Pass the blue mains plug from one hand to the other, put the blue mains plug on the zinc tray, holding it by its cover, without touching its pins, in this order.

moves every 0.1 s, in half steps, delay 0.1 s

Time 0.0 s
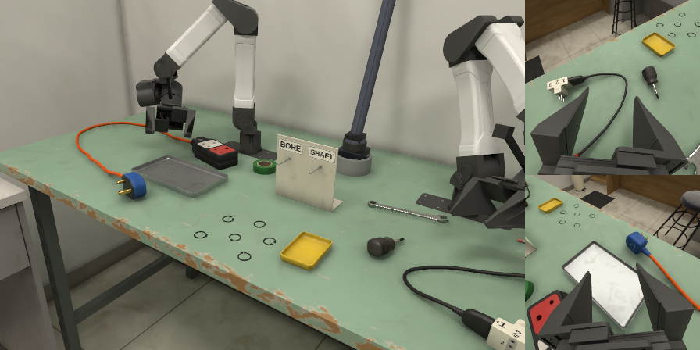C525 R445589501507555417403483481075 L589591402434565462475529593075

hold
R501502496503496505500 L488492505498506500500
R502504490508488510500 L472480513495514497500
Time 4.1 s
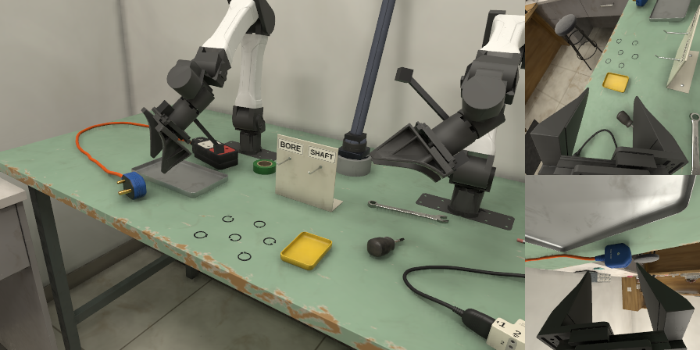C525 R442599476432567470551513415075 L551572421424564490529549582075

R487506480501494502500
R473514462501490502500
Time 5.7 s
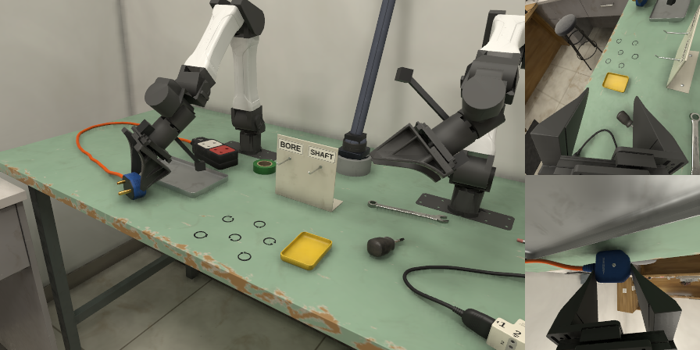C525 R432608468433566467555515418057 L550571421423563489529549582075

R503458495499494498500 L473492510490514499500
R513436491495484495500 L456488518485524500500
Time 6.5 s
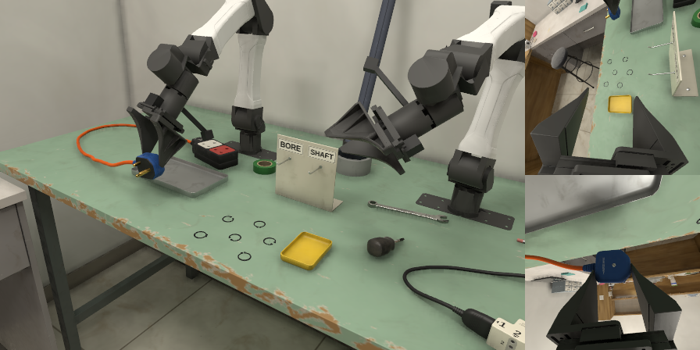C525 R445591465459573446580501440057 L530565430421561506553564555075

R556434473481464493500 L426478532481534503500
R566434467481462493500 L428482533480534505500
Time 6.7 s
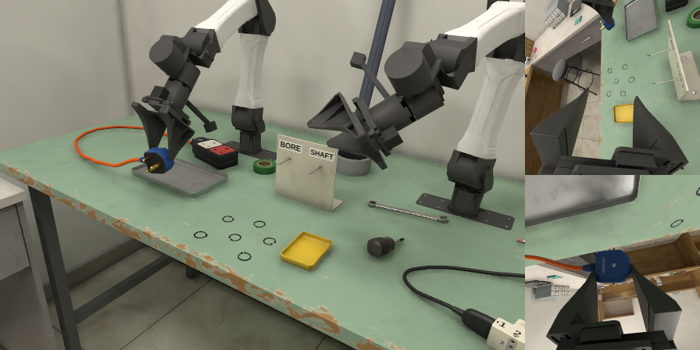C525 R450588464468573440586496449057 L523563434421560511558568545075

R575436464482460491500 L432490530480532505500
R580438463482458491500 L434496531480532505500
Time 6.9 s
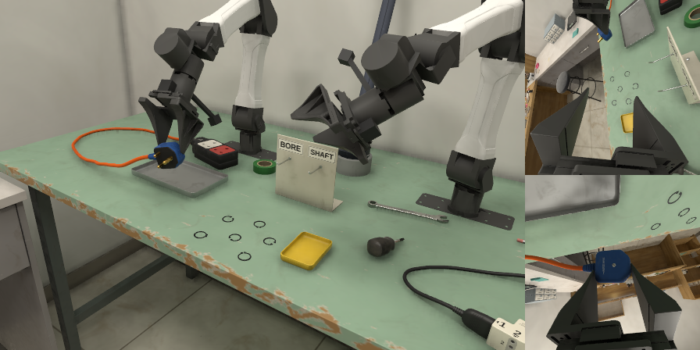C525 R457584462479572434591490459057 L517562437421559516561572534075

R583438466479458493500 L434498531480534507500
R589438465479460493500 L437500529482534508500
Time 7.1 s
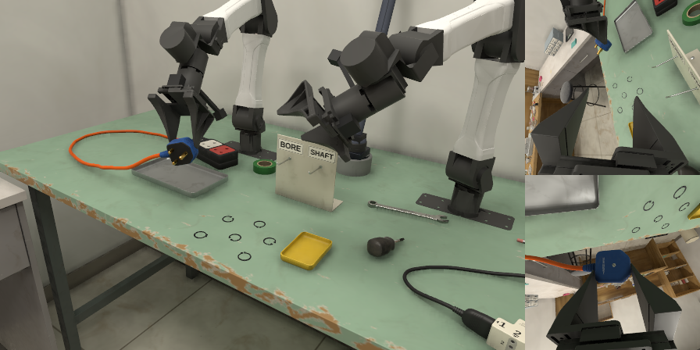C525 R465581460490571430595485471057 L511562440422559520562575523075

R592438464479460493500 L441504528483534508500
R587442467479462493500 L448508524484530506500
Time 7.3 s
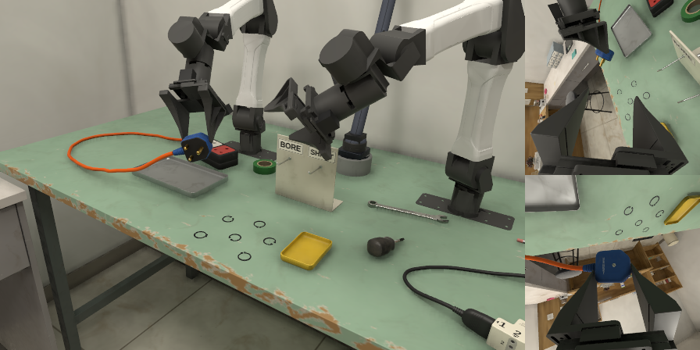C525 R473577458500569428597481482057 L505562442422558525562578512075

R576448470479468493500 L460510521486526507500
R558456474481474495500 L473510516491520504500
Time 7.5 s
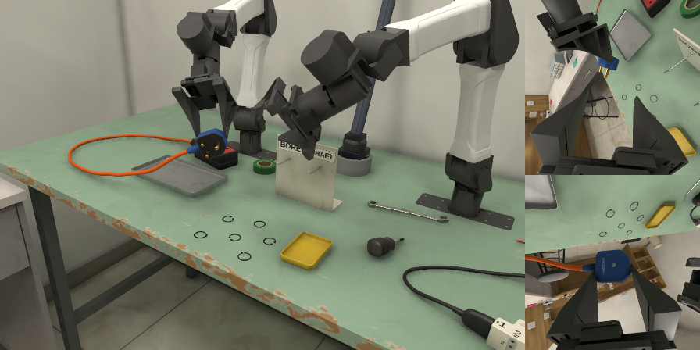C525 R480575457510567426597477492057 L501563444423557529561580502075

R543460476484480498500 L483510510495514503500
R526464478 L490506506498508501500
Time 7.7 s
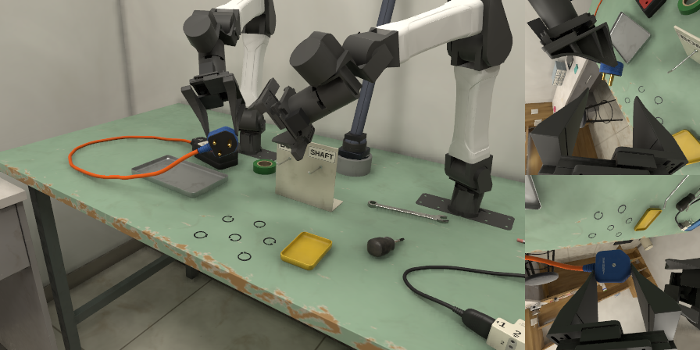C525 R484574456514566426597476497057 L500563445424557531560580498075

R515468481485492500500
hold
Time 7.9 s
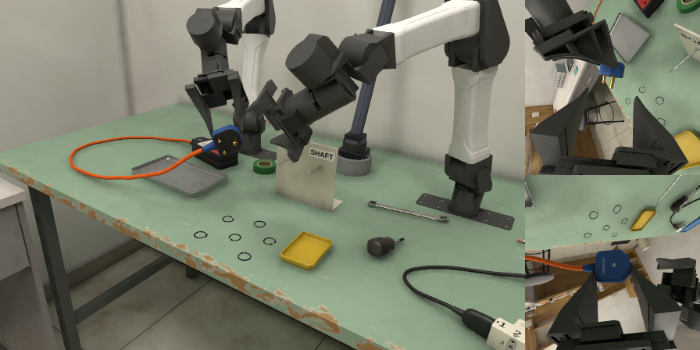C525 R485573456515565426597476499057 L499564445425557532560580497075

hold
R506474483478492505500 L485508519
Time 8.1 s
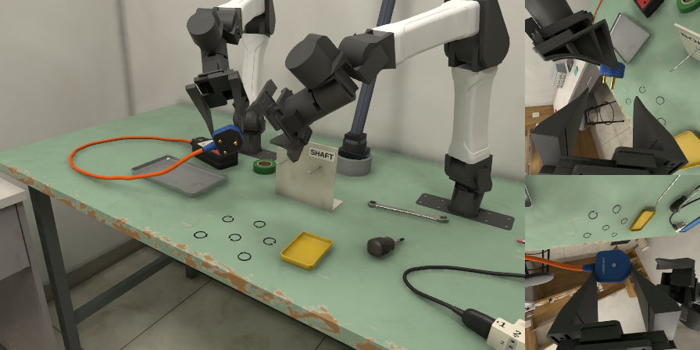C525 R485573456515565426597476499057 L499564445424557532560580497075

R506474483473490508500 L469518531
R508476484473488508500 L455530538
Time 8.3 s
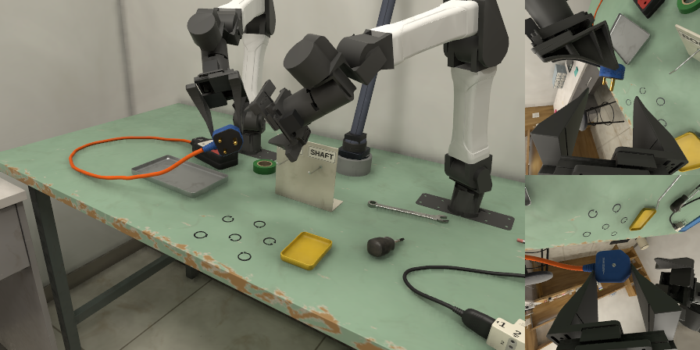C525 R485573456515563424597477500057 L498564447424557532559581497075

L452538533
L449542528
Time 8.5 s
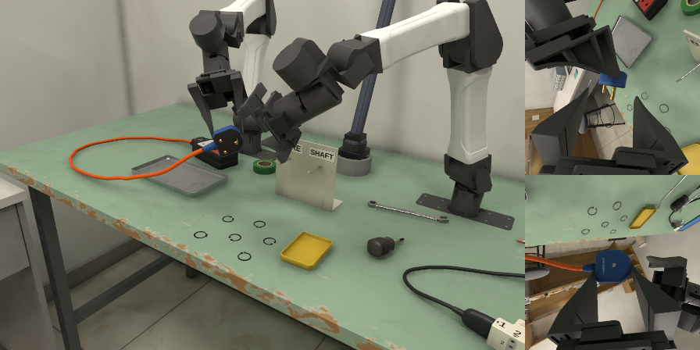C525 R485573456515561422598479503057 L492568451424557533559581497075

L448542524
L456532520
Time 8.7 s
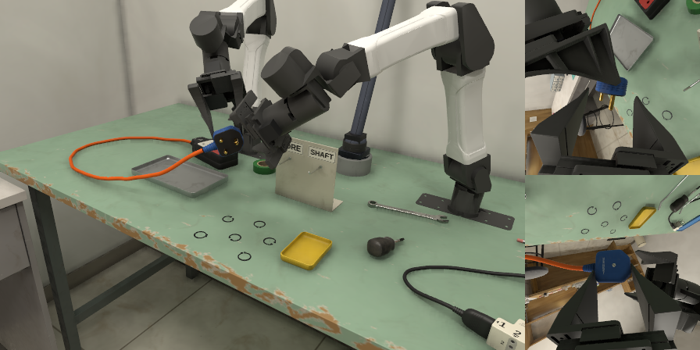C525 R486574456515561422598479503057 L488572454425557533560580497075

L467522514
L482510508
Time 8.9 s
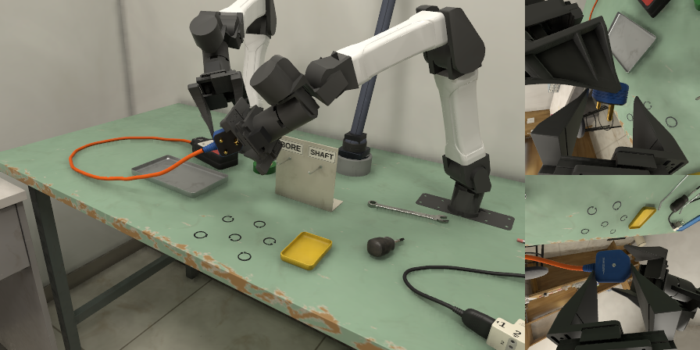C525 R486574456515561422598479503057 L485575455425557533560580497075

hold
L494500500
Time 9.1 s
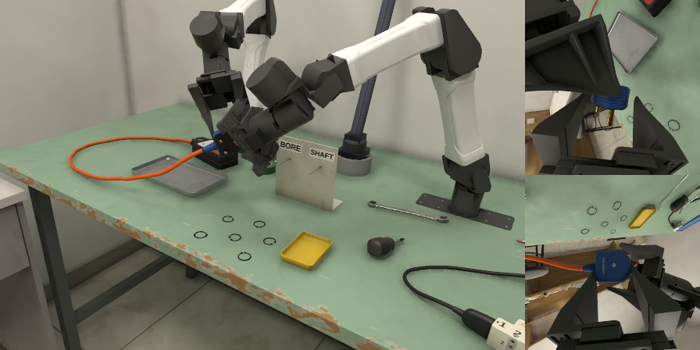C525 R486574456515561422598479503057 L484575456425557533560580497075

hold
L496502501500500500469
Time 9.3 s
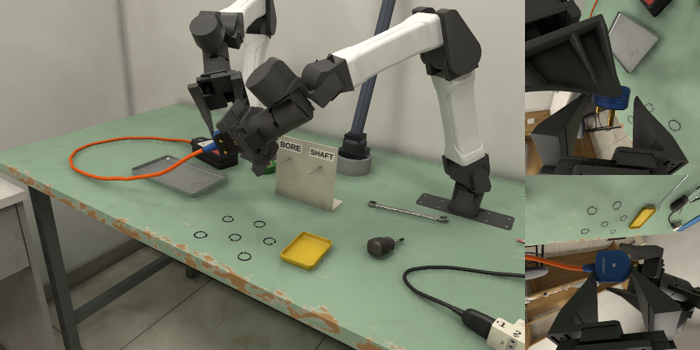C525 R486574456515561422598479503057 L484575456425557533559580497075

hold
hold
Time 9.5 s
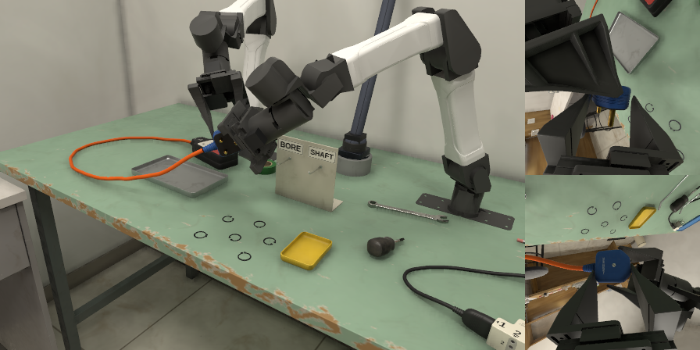C525 R486574456516561422598478503057 L484575456425557533559581496056

hold
hold
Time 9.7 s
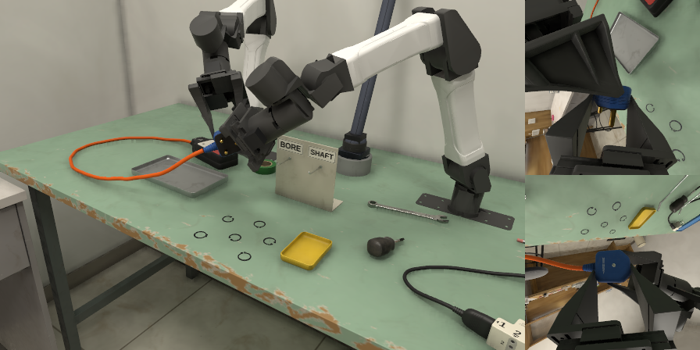C525 R486574456516561422598478503057 L484574456425557533559581497055

hold
R504472485485494502518
